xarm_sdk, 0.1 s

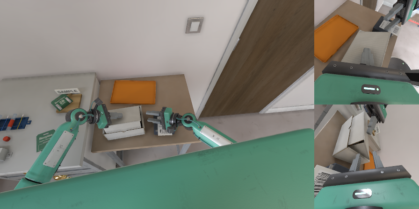R 489 -48 147, 46 85 -26, 42 5 91, 37. L 524 102 149, 22 -75 -62, -97 -24 -6, 0. Base. Head -11 57. Camera 121 -14 838, 53 -11 -84, -20 -98 0
right.set_servo_cartesian([488.9, -48.1, 146.5, 105.9, -19.7, 146.3])
right.set_gripper_position(288)
left.set_servo_cartesian([523.8, 102.4, 149.1, -174.7, -51.7, -80.2])
left.set_gripper_position(0)
base.move(0.0, 0.0, 0.0)
head.move(-11.5, 57.4)

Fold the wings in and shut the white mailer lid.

right.set_servo_cartesian([488.5, -49.8, 146.7, 105.7, -19.3, 146.4])
right.set_gripper_position(234)
left.set_servo_cartesian([524.0, 102.0, 148.4, -174.8, -51.7, -80.1])
left.set_gripper_position(1)
base.move(0.1, 0.0, 0.0)
head.move(-11.4, 57.3)
